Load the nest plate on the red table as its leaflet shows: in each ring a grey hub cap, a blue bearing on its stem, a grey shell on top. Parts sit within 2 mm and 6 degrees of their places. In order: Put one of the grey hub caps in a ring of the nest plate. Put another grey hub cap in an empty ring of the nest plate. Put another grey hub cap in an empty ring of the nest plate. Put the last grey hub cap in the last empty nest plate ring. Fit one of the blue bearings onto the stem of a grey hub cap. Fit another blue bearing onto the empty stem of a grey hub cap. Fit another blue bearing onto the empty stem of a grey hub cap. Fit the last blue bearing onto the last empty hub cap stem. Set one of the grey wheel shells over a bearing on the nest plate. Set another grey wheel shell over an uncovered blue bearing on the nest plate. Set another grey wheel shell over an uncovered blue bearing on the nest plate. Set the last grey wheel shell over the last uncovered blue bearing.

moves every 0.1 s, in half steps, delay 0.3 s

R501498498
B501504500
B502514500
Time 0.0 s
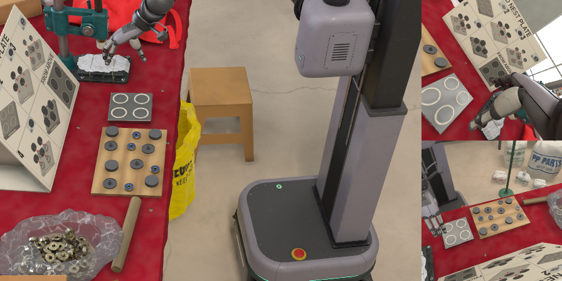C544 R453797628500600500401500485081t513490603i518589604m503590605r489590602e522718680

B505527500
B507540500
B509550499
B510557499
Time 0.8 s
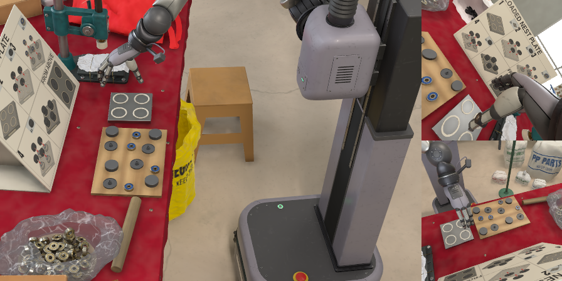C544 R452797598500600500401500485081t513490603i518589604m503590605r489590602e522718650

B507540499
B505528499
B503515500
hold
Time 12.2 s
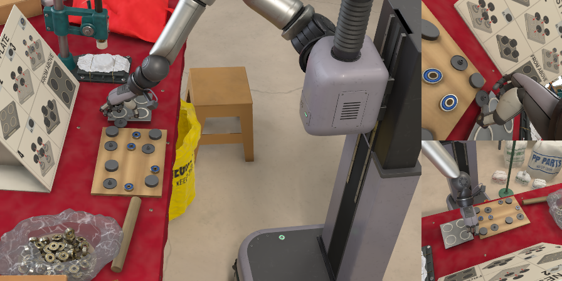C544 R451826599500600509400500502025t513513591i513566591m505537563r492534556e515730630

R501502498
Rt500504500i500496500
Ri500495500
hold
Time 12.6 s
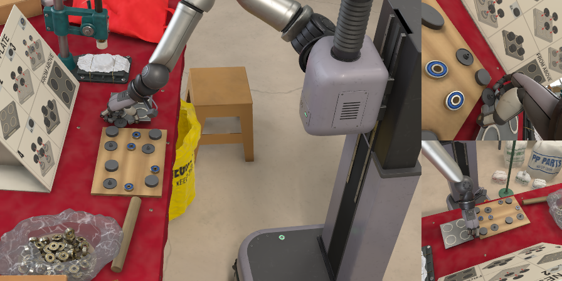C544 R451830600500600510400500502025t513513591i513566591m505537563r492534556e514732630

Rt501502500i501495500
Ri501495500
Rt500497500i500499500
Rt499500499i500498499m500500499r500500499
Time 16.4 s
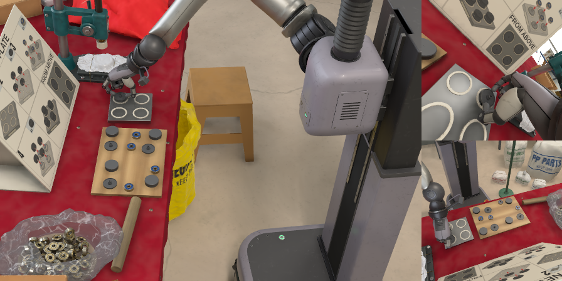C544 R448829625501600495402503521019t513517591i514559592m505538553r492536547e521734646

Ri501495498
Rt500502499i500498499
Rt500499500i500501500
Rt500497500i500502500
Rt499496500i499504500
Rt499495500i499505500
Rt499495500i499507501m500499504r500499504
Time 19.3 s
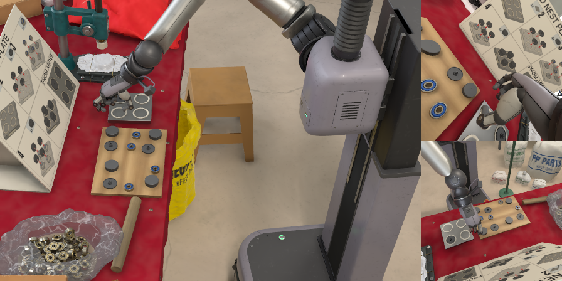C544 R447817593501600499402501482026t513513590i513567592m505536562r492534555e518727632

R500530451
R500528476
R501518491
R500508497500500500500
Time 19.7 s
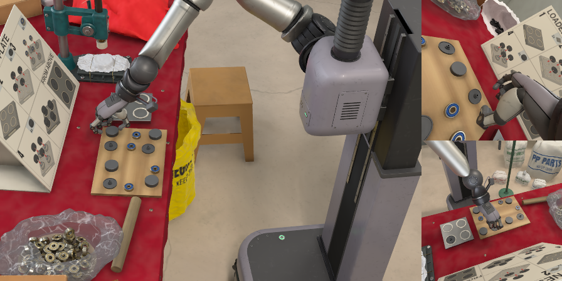C544 R446822578500600500406500466026t513513590i513567592m505536562r492534555e513730623

hold
hold
R503498500
hold
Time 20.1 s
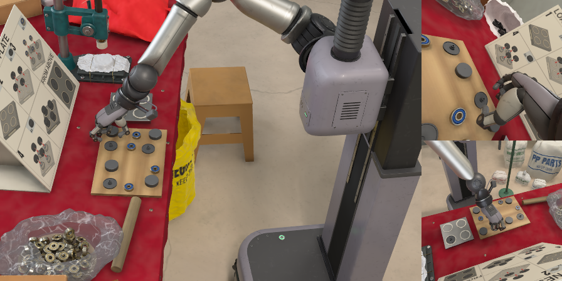C544 R446824577500600500406500466026t513513590i513567592m505536562r492534555e512732622

hold
R503512500
R502526501
R502534501
R500532500
R501522498
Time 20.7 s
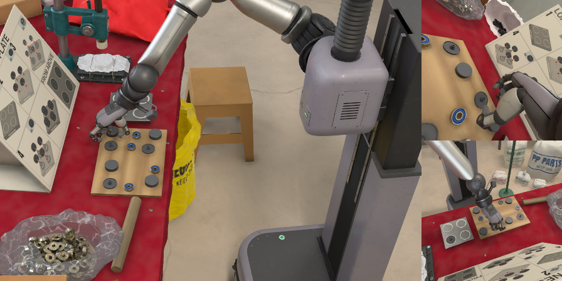C544 R446825577500600500406500466026t513513590i513567592m505536562r492534555e512733622

hold
hold
Rt500504500i500496500
Rt501505500i501495500
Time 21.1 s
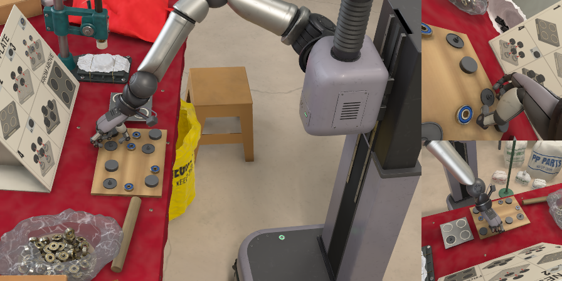C544 R446830577500600500406500466026t513513590i513567592m505536562r492534555e510736622

Ri501495500
Ri501495500
Rt500501500i501495500
Rt499497500i500499499
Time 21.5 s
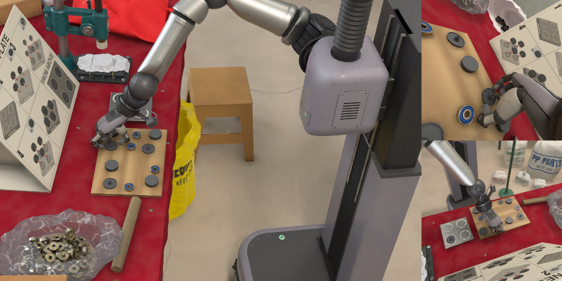C544 R446830577500600500406500466021t514516590i514563592m505536562r492534555e510736622

Rt499500499i500497498m500500499r500500499
Rt500502499m500500498r500500498
Rt500504499i500496499m500500497r500500497
Ri500496500
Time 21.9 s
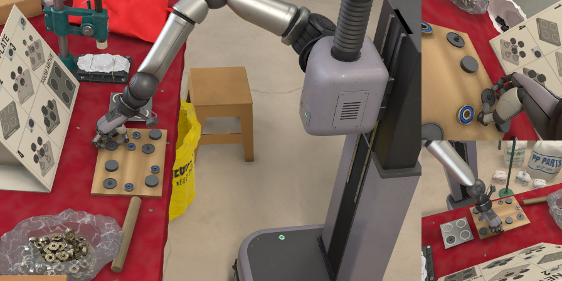C544 R446830577500600500406500466020t513515590i514560591m505536562r492534555e510736622

Rt500503499i501495499m500500497r500500498
Rt500504499i501494498r500500498
Ri501493498m500500497r500500498
Rt500505499r500500498
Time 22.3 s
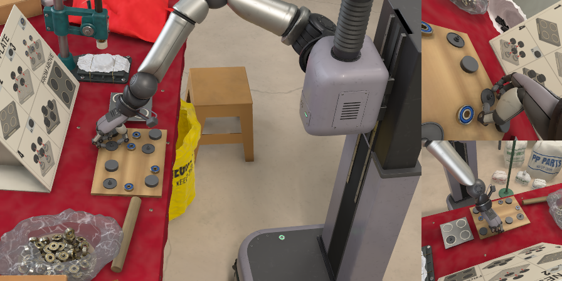C544 R446830577500600500406500466018t513517590i514559591m505536559r492534553e510736622

hold
R501494498i501492497m500500498r500501498
R501480498
R501460506
R503438517t500505498m500501498r500501498
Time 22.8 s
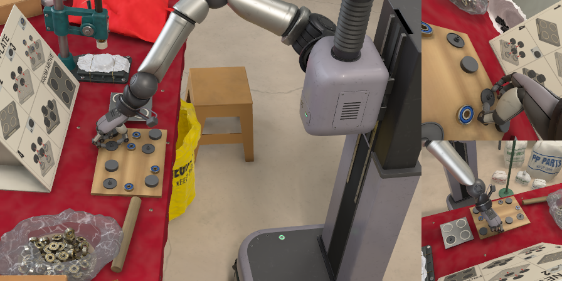C544 R446830577500600500406500466018t513517591i514559591m505536556r492534550e511736622

R505434538500508500500
R506448563500522500500
R507470583500534500500e528476547
R507486593500542500500e524488549
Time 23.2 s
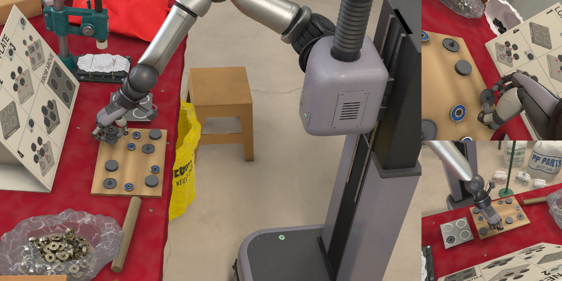C544 R447820581500600500405500469018t513517591i514559591m505537553r492535547e514729623

R508496596500542500500e521494549
R509500597500544500500e519496546
R509508587502536501500e515502540
R507518569e508512533
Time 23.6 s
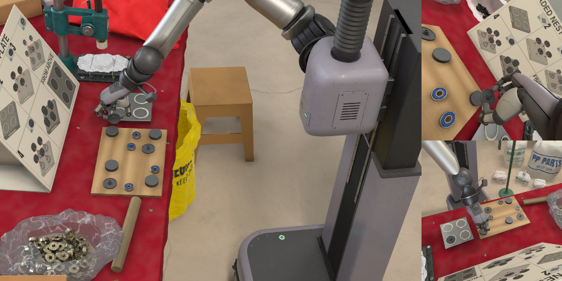C544 R448818598500600500400500492018t513517591i514559591m505537553r492535547e518726632

R505522545503510500500e504514522
R503522524
R501516508
hold
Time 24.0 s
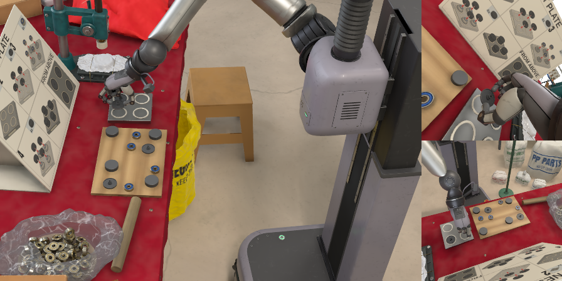C544 R448821609500600500400500505018t513517591i514559591m505537553r492535547e520727638

hold
hold
R500512497494500498500
R498528499491500496500
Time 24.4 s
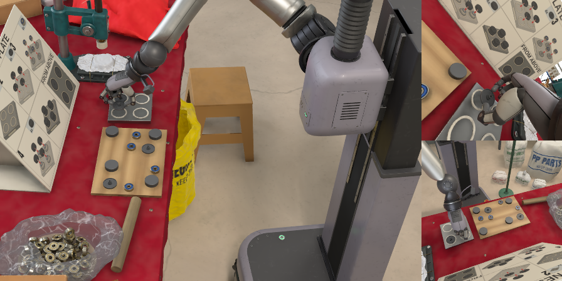C544 R448823610500600501400500505018t513517591i514559591m505537553r492535547e520728638

R498536499491500496500
R500532500
R501520498
hold
hold
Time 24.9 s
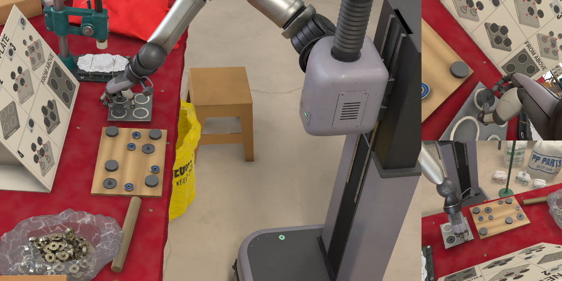C544 R448828610502600496400503505018t513517591i514559591m505537553r492535547e518732639

hold
Rt500503499i501496499
Rt500500501i500499500
Rt500498500i500502500
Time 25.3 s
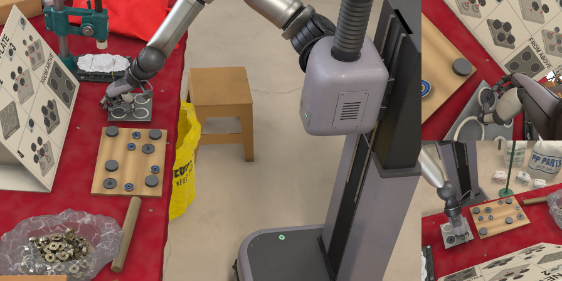C544 R448829610502600496400502505019t513517592i514559591m505537553r492535547e518733639

Rt500497500i500503500
Rt499495500i499505500
Rt498495500i499506500m500499502r500499502
Ri499506500m500500505r500499504
Rt499497499m500499506r500499504
Rt501501499i500501500m500499506r500499505
Rm500500505r500499505
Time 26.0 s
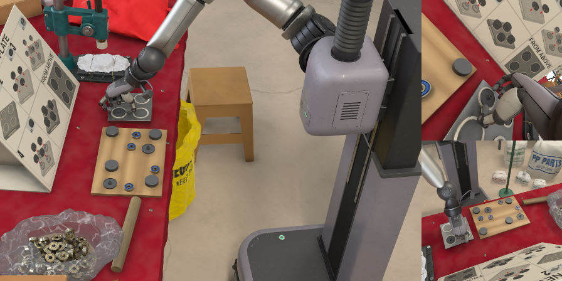C544 R448829610502600496400502505026t512512591i513564591m505537554r492535548e518733639

Rr500500504
hold
hold
R501484498
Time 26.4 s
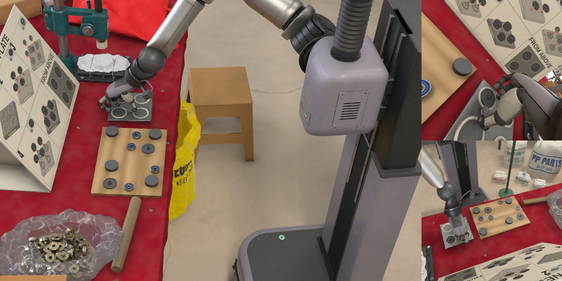C544 R448829610502600496400502505026t513512590i513566591m505536561r492533555e518733639

R502468497
R509448487500498500500
R519438474500494500500
R534446453502484501500
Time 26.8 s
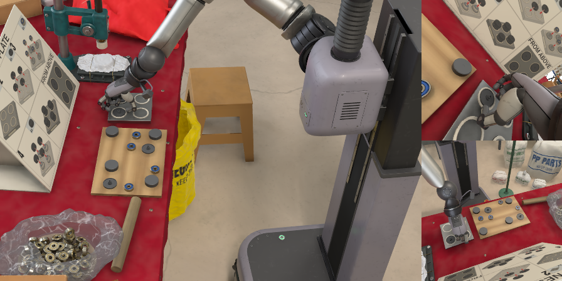C544 R448827610502600496400502505026t513512590i513566591m505537562r492534555e518731639

R545462434503472502500
R554480421503462502500e510484500
R556492415503458502500
R558498416503456502500
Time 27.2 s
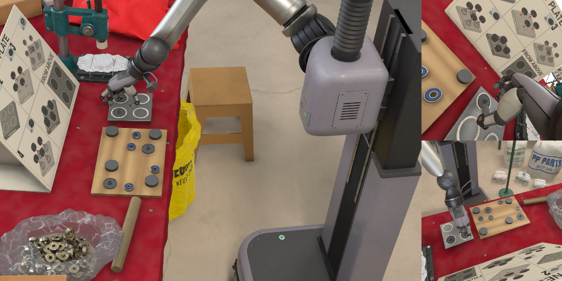C544 R454818601502600497400502494026t513512590i513566591m505537562r492534555e522724637

R558500416503456502500
R558502416502458501500
R555506416500462503500
R545518434500474503500
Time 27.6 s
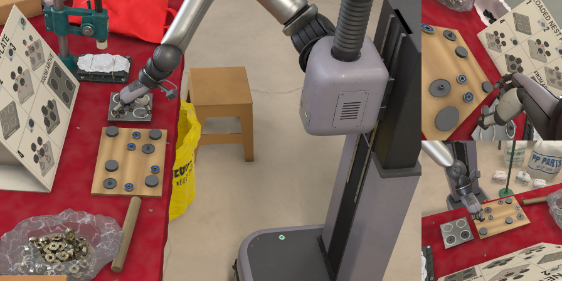C544 R463817587501600499405500469026t513512590i513566591m505537562r492534555e522723637

R532528452
R519530474500496500500
R509524487
hold
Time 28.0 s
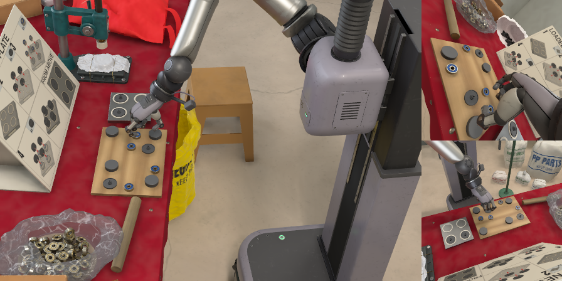C544 R470820577500600500410500456026t513512590i513566591m505537562r492534555e520725634

hold
hold
hold
R500514500
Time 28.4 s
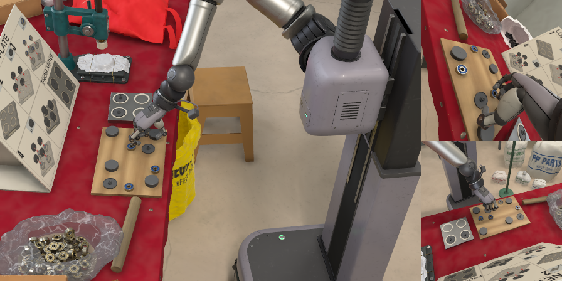C544 R471823576500600500411500455026t513512590i513566591m505537562r492534555e518728634

R499528502
R499536502
R500534500e487534508
R501522498e491526506
Re496512502
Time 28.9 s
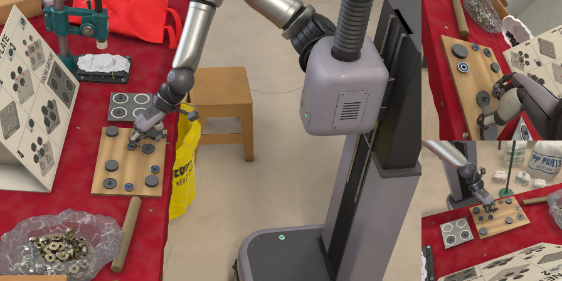C544 R471827576500600500410500455026t513512590i513566591m505537562r492534555e517731635

R501502498
Rt501504500i501496500
Ri501495500
Rt501504500
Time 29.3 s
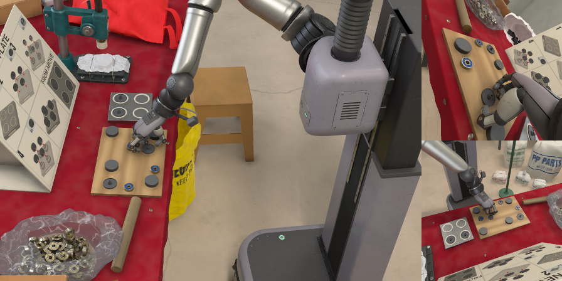C544 R471830576500600500411500455026t513512590i513566591m505537562r492534555e515734635

Ri500495500
Ri500495500
Ri500498500
hold
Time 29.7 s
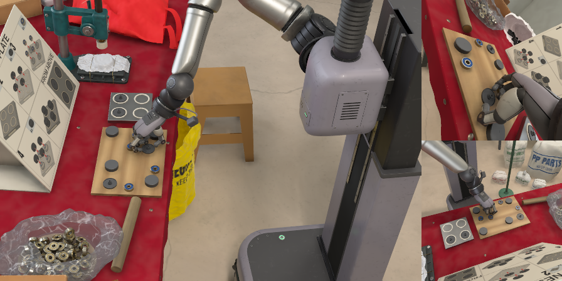C544 R471830576500600500411500455019t514517590i514560591m505537562r492534555e515734635

Rt500503499i501498499m500500498r500500498
Rm500500497
Rt500504499i501495499r500500497
Rm500500497
